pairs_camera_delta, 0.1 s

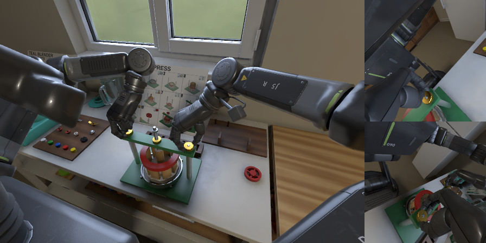R 18 68 487, 4 77 64, -99 9 -5, 19, tips 9 29 124, 25 64 125, 6 63 124, -10 43 56, -22 42 51. L -185 30 543, 2 78 63, 58 -52 62, 0, tips 10 -60 114, 18 -60 127, 6 -62 128, -11 -43 56, -22 -42 51. Base. Camera 1288, -4 -77 -64

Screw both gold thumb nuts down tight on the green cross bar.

R: position x=-1 y=+0 z=-1 rotation rx=+0.1 ry=+3.5 rz=+2.9 grip=-15 thumb thumb_x=+18 thumb_y=+37 thumb_z=-17 index index_x=-4 index_y=-18 index_z=-7 middle middle_x=+0 middle_y=-14 middle_z=-7 ring ring_x=+0 ring_y=+0 ring_z=+0 little little_x=+0 little_y=+0 little_z=+0 | L: position x=+5 y=-1 z=+2 rotation rx=+0.4 ry=+0.2 rz=-0.7 thumb thumb_x=+8 thumb_y=-9 thumb_z=-5 index index_x=+2 index_y=+24 index_z=-10 middle middle_x=-1 middle_y=+24 middle_z=-13 ring ring_x=+0 ring_y=+0 ring_z=+0 little little_x=+0 little_y=+0 little_z=+0 | base forward=+0 left=+0 turn_left=+0.0
